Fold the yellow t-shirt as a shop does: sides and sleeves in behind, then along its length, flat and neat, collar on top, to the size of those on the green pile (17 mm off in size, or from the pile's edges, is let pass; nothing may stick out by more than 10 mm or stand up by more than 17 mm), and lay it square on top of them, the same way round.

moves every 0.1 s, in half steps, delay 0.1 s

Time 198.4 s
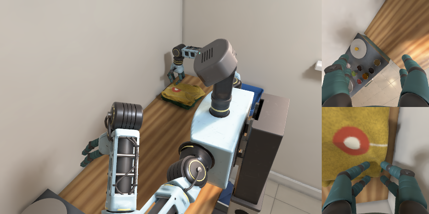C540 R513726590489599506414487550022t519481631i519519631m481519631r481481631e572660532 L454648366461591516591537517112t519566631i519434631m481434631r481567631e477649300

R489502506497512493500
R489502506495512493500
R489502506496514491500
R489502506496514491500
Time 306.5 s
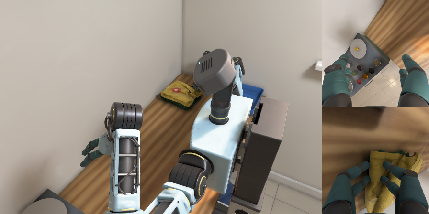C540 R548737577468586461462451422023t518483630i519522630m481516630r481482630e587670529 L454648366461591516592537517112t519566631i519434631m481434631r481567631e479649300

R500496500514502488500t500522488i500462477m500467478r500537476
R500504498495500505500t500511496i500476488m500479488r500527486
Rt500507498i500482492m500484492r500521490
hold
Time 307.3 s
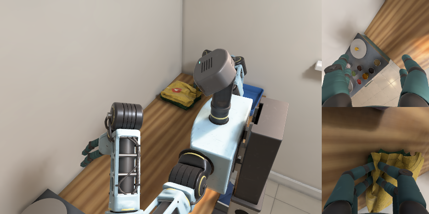C540 R548736578469588463460453421000t518494627i519511628m481506627r481490629e589669528 L454648366461591516592537517112t519566631i519434631m481434631r481567631e479649300

R499502496500500498500t500520487i500465475m500467475r500537472
R499500496503500496500t500521487i500463473m500466473r500539470
R499496496503500496500t500522486i500463472m500465472r500539469
R500492498505500495500
R502490498505500493500
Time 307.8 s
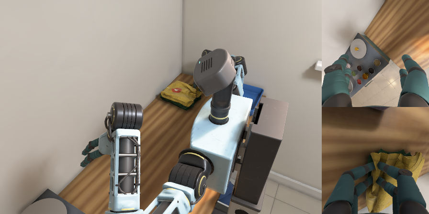C540 R548736578470588464460454421000t518494627i519510628m481506628r481491629e590668528 L454648366461591516592537517112t519566631i519434631m481434631r481567631e479649300

R502488500505500493500
R504488503507500493500
R504490503508500491500
R505492505510500492500
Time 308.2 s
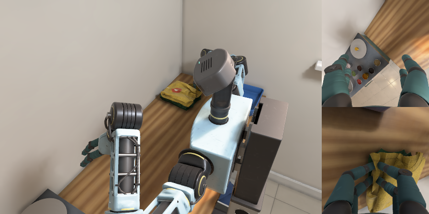C540 R548734578474591467458458420000t518494627i519510628m481506628r481491629e591667527 L454648366461591516592537517112t519566631i519434631m481434631r481567631e479649300

R505494507510502492500
R506494509510502492500
R508494510510502492500
R510496512510500492500
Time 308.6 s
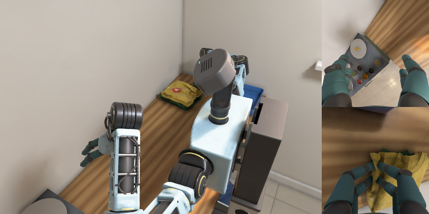C540 R549734580478593472455465418000t518494627i519510628m481506628r481491629e592667527 L454648366461591516592537517112t519566631i519434631m481434631r481567631e479649300

R510496512510500492500
R510498512510500492500
R508498512509500494500
R508498510507500495500
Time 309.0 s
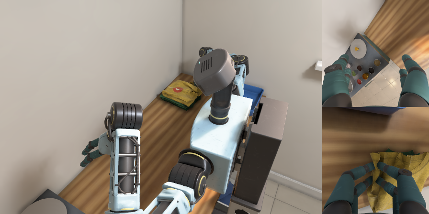C540 R551733582483596477454472416000t518494627i519510628m481506628r481491629e592666527 L454648366461591516592537517112t519566631i519434631m481434631r481567631e479649300

R507498507505500497500
R505498505
R502498502502502498500
hold
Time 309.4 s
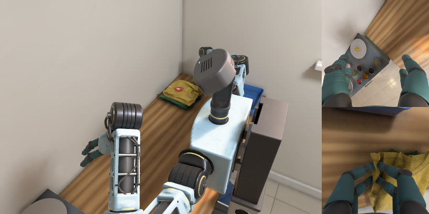C540 R552733584485597480453475415000t518494627i519510628m481506628r481491629e592666527 L454648366461591516592537517112t519566631i519434631m481434631r481567631e479649300

hold
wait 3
R503498496
R503496496
hold
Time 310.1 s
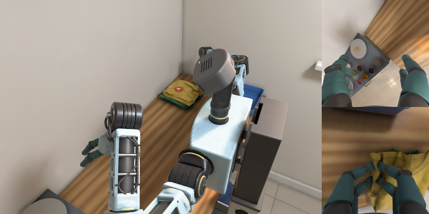C540 R552733584486597481452476416000t518494627i519510628m481506628r481491629e592666527 L454648366461591516592537517112t519566631i519434631m481434631r481567631e479649300

hold
hold
R500500498504500499500
R501500496509500496500
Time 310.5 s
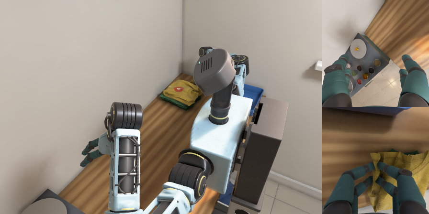C540 R552733584486597481452476416000t518494627i519510628m481506628r481491629e592666527 L454648366461591516592537517112t519566631i519434631m481434631r481567631e479649300

R499500494514500492500
R499500494516500491500
R497500493521500487500
R496500491523500486500
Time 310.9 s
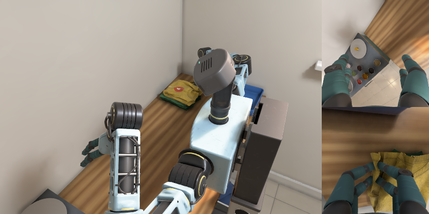C540 R552734584490599488451485414000t518494627i519510628m481506627r481491629e595665525 L454648366461591516592537517112t519566631i519434631m481434631r481567631e479649300

R496500489525500484500
R494498489525500484500
R494498489523500486500
R494498487521500487500
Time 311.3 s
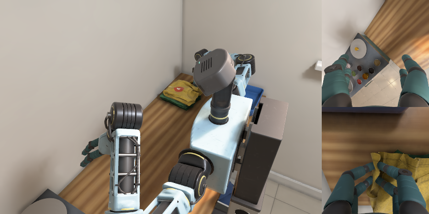C540 R551734583499600503451502413000t518494627i519510628m481506627r481491629e599663524 L454648366461591516592537517112t519566631i519434631m481434631r481567631e479649300

R494498487516500489500
R494498487514500490500
R494498487512500492500
R494498487512500492500
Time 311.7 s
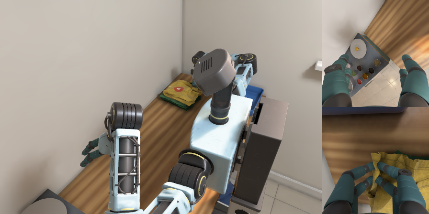C540 R550734581506599512451514414000t518494627i519510628m481506627r481490629e600662522 L454648366461591516592537517112t519566631i519434631m481434631r481567631e479649300

R496496489509500494500
R497496491507500495500
R499498494
hold
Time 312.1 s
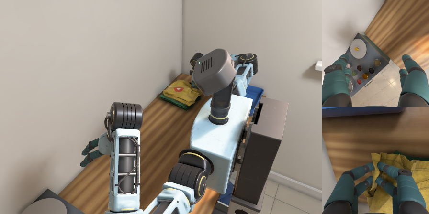C540 R549733580510598517452520415000t518494627i519510628m481506627r481490629e601662522 L454648366461591516592537517112t519566631i519434631m481434631r481567631e479649300

hold
R500498498
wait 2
R498496498492502501500t500518489i500469479m500471479r500534476
R497496495482502501500t500515492i500472483m500474483r500530480
R497496495475502502500t500510495i500479489m500482489r500523487
